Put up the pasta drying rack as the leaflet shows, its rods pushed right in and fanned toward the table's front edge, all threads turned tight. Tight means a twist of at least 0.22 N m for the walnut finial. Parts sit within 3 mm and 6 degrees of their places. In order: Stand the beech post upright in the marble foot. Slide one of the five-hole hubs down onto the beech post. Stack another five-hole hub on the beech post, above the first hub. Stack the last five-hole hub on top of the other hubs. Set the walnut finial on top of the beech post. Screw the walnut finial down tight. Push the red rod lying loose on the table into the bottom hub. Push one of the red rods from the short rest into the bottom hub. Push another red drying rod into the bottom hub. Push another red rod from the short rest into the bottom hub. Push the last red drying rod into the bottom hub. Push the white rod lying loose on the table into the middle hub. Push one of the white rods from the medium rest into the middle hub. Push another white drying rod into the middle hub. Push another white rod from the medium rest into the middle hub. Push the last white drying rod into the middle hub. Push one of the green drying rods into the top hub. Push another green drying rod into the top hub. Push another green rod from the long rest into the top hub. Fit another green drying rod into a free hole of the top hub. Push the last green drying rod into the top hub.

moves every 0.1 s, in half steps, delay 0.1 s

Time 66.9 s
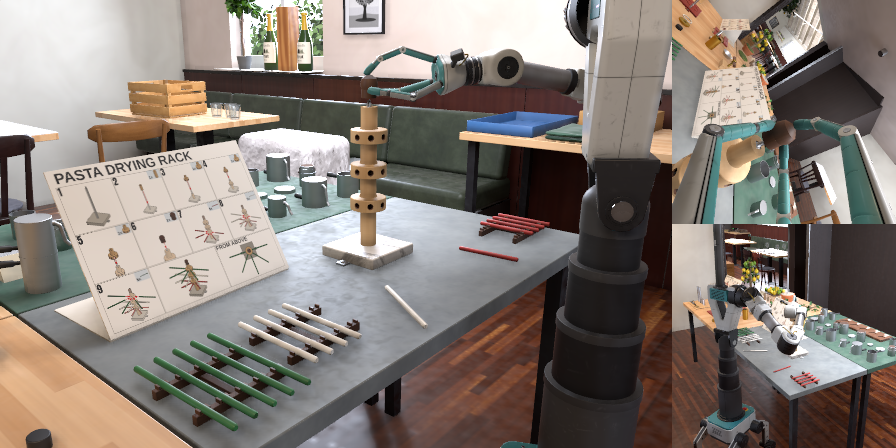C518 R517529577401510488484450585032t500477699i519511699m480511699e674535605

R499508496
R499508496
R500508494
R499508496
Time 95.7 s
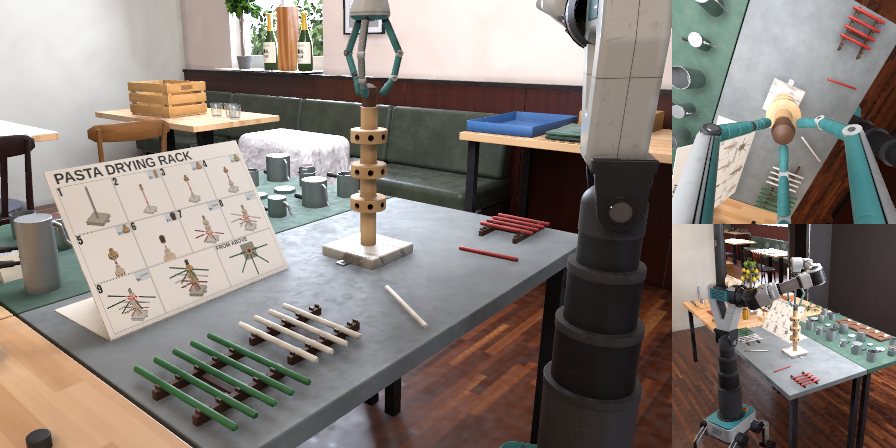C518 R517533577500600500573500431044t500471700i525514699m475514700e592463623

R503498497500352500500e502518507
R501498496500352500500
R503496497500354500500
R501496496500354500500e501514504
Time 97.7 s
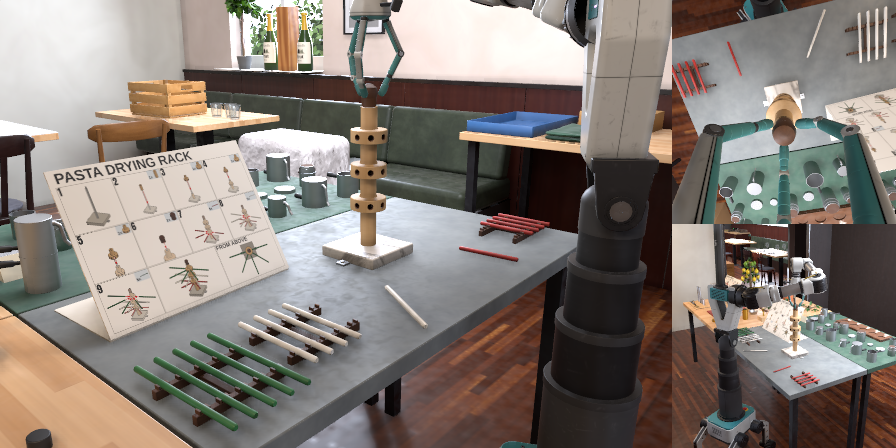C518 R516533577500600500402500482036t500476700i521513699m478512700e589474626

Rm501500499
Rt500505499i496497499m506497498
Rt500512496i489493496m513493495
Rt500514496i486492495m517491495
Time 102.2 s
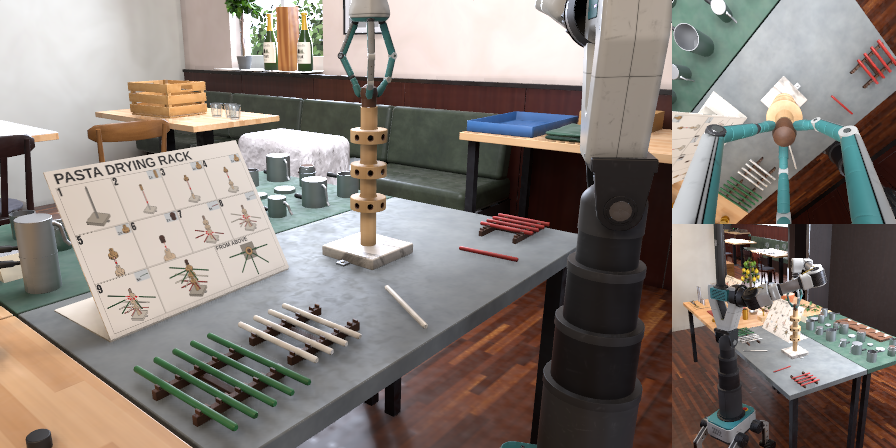C518 R516533578500600499586500449030t500479699i519511698m481511699e592464624

R502496494502528501500
R502496494500528500500
R502496494500528500500
R502496494500524500500
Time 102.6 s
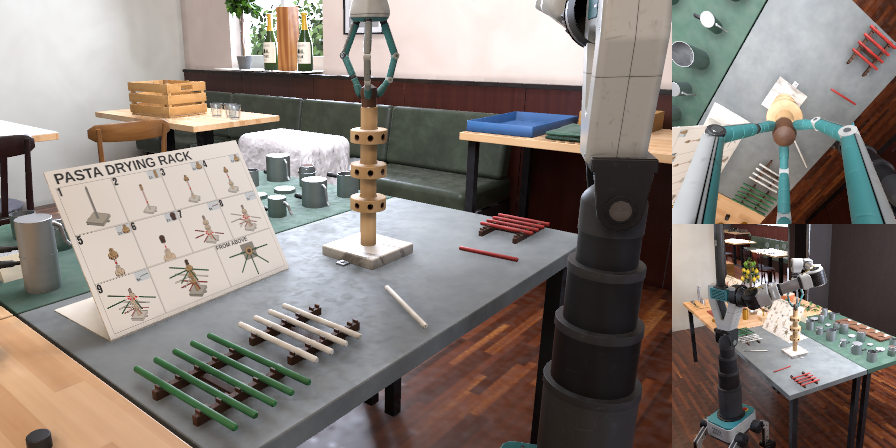C518 R516533578500600500578500438030t500479699i519511698m481511699e592464624

R501496496500520500500
R502496494500514500500
R501496496500512500500
R502496494500510500500i460485482
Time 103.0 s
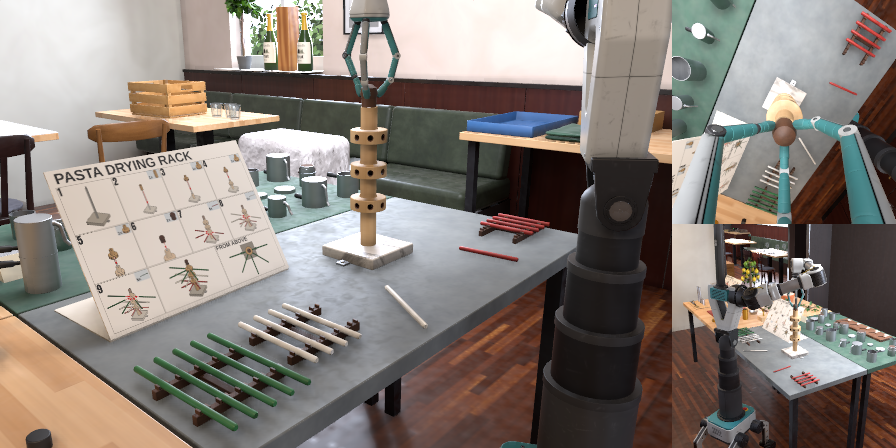C518 R516533578500600500570500429030t500479699i520510699m481512699e592464624

R501496496500510500500
R502496494500510500500m534474482
R502496494502510501500
R502496494502510501500e506494500
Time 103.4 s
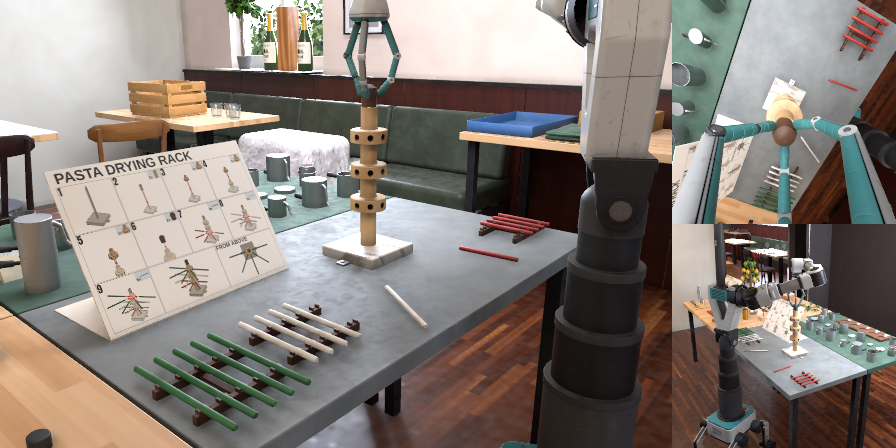C518 R516533578500600499566500425030t500479699i520510698m481512699e592464624

R502496494502510501500
R501496496500510500500i459486482m533473482
R501496496500510500500
R501496496500510500500
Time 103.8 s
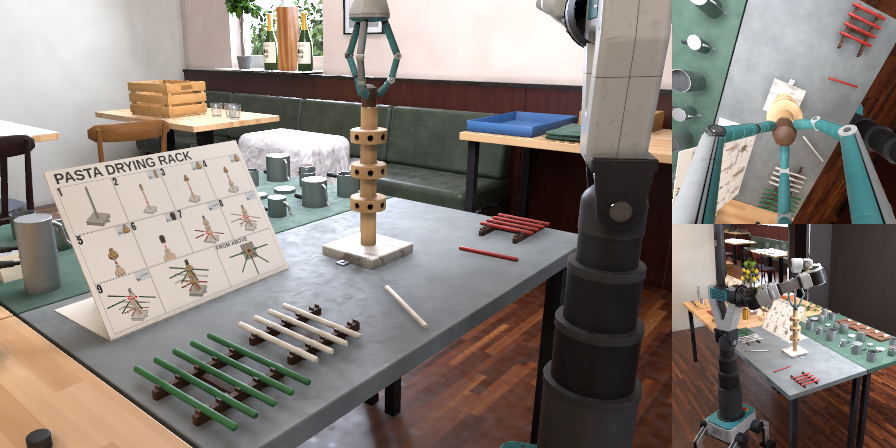C518 R516533578500600500562500421030t500479699i519510698m481511699e592463623

R502496494500510500500
R502496494500510500500
R502496494500510500500
R502496494500510500500
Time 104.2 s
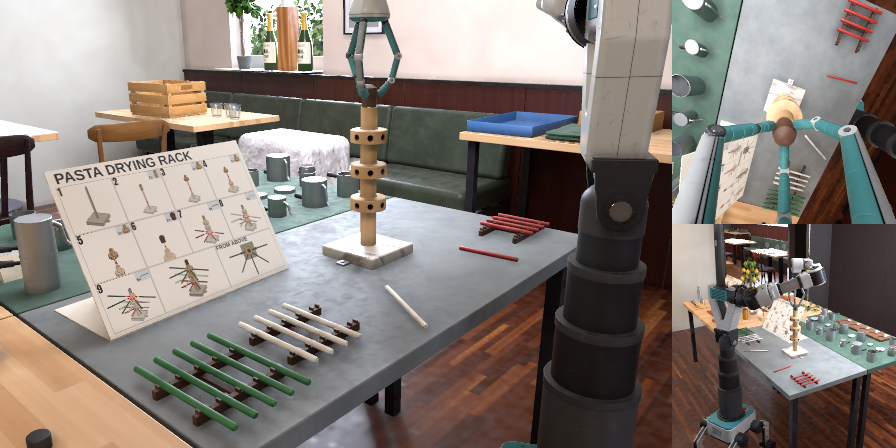C518 R516534578500600500558500419030t500479699i519510698m481511699e592463623

R502496494500510500500
R502496494500510500500i459487482m533472483
R502496494500510500500
R502496494500510500500
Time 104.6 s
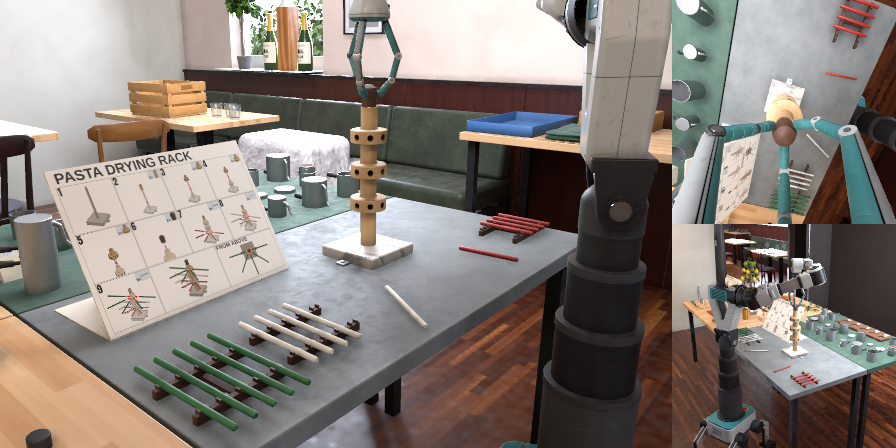C518 R516533578500600500554500416030t500479699i519511698m481511699e592463623

R502496494500512500500
R501498496500498500500
hold
Ri458487482m532471483
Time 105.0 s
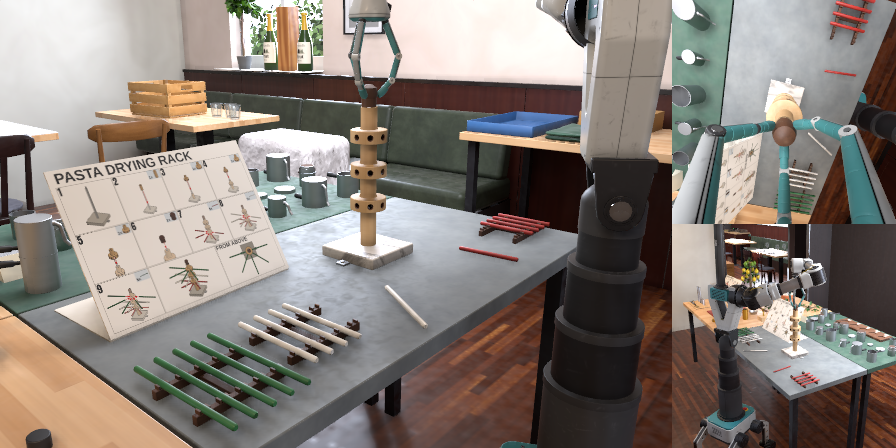C518 R516534578500600500551500414030t500479699i519511698m481511699e592463623

hold
hold
R501496496t500520494i471489489m525480489
R501494496t500506499i491497498m507494498
Rt500499500i500501500m499500500
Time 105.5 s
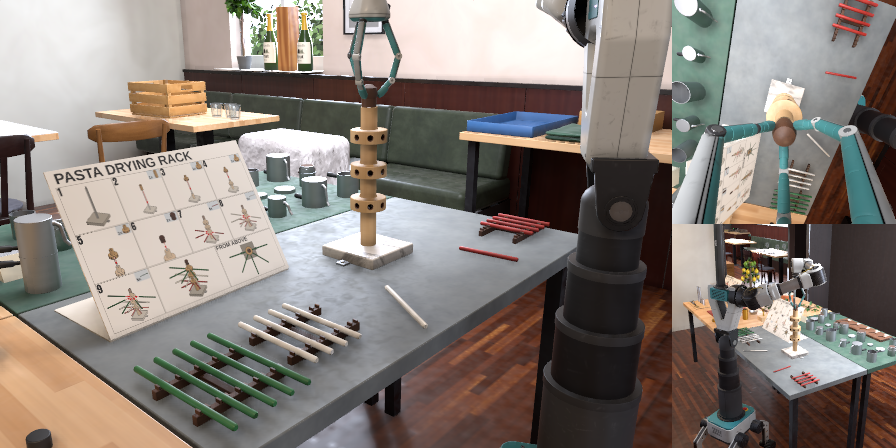C518 R516533578500600499553500416031t500479699i519511699m480511699e592463623

R501492496t500499500i501501500m499500500
R501480496t500499500i501501500m499500500
R501464496t500499500i501501500m498500500
R501446496t500494500i504503500m495503500
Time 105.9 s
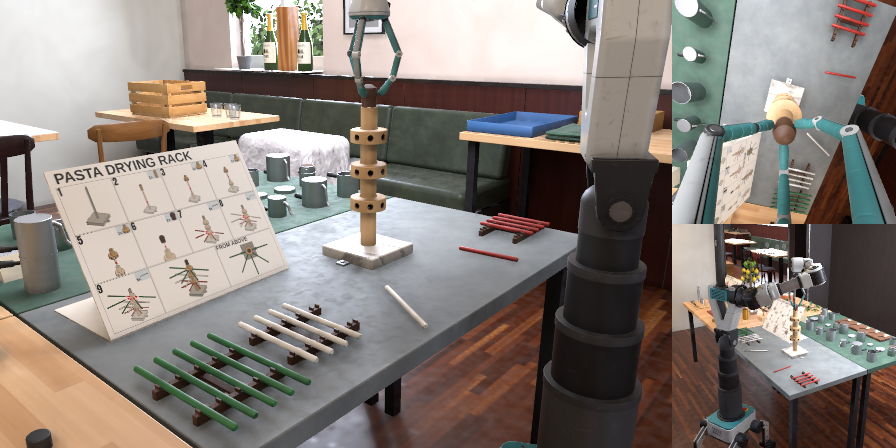C518 R516532578500600499553500415036t500476699i522512699m478512700e592463623

R503436497t500493500i505503500m495503500
R503444497m496503500
R503460497t500498500i502501500
Rt500499500
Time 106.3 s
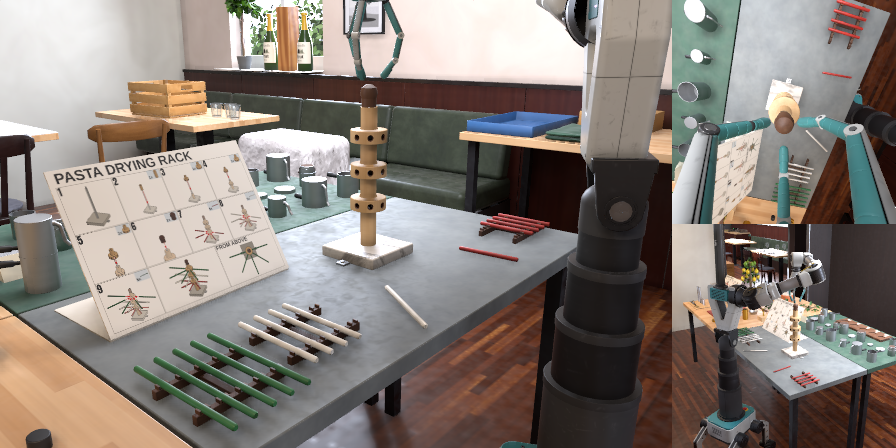C518 R516523577500600499553500415048t500470699i526515699m473515700e592460622

R501492498
R501496498
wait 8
Rt500496501i503502501m497502501
Rt500481504i517510504m484509504
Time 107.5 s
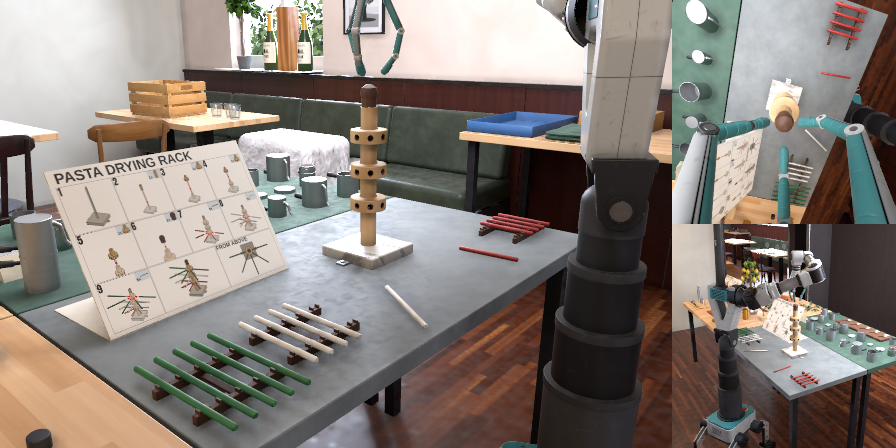C518 R516522578500600499553500415049t500469699i527516699m473516700e592459622

Rt500464504i536521504m464521504
Rt500449500i545526500m459524500
Rt500462497i538522496m462522495
Rt500474496
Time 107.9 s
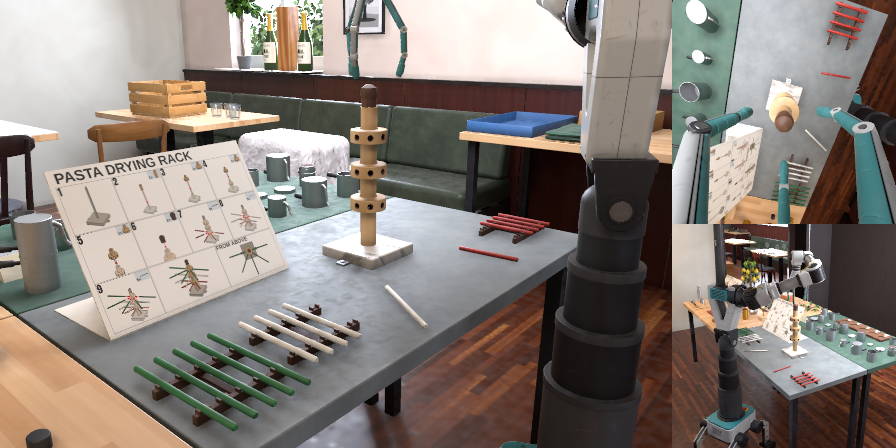C518 R516522578500600499553500415130t500429704i563536704m438536704e592459622

hold
Rt500495499
hold
R501498502t500506500i495497500m505497500
R500498515500496500500t500511500i490494500m510494500
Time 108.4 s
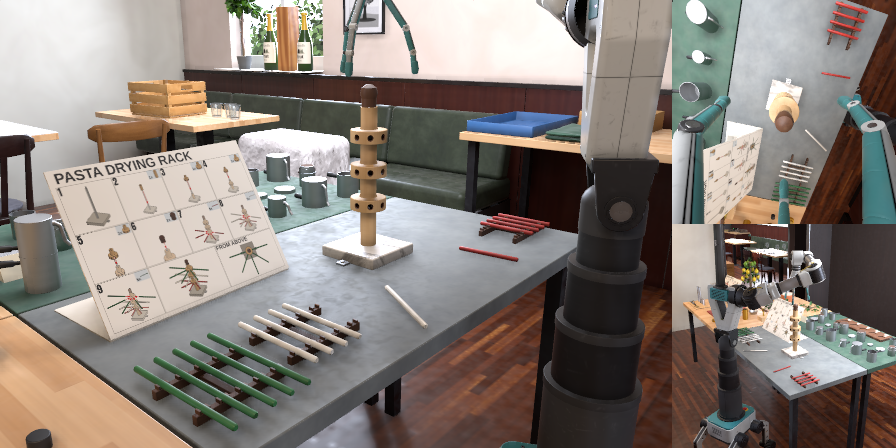C518 R516522578500600499553500415175t500404700i583548700m417548699e592459622

R498496537500490500500t500511500m511494500
R497496563500482500500t500511500i491495499m510494500e525514513
R492494595502472501500t500511500i491495500m510494500
R490494624502464501500t500511500i491494500m510494500
